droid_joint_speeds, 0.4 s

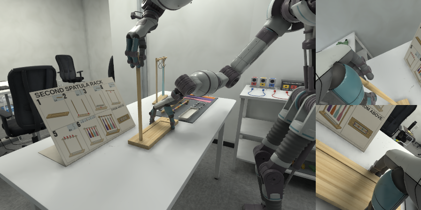R joints 47 -1 -64 77 -4 -85 75, 653 207 21, 0 1 -100, 97 -22 0, 106, tips 21 -4 153, 30 124 155, 6 121 154. L joints 115 53 -112 99 68 -101 130, 698 406 363, 1 -2 -100, -9 -100 2, 30, tips 21 -32 153, 34 -83 154, 9 -83 154. Torso joints 549. Base. Camera 420 1089 420, 27 -91 -30, -96 -28 -1

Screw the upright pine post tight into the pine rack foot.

[0.00, 0.00, 0.00, 0.01, 0.00, -0.01, 0.00, 0.24, 0.000, 0.000, 0.000, 0.000, 0.000, 0.000, 0.000, 0.000, 0.000, 0.00, -0.12, -0.02, -0.21, 0.29, -0.19, 0.48, 0.74, 0.000, 0.000, 0.000, 0.000, 0.000, 0.000, 0.000, 0.000, 0.000, -0.002, 0.000, 0.000, 0.000]
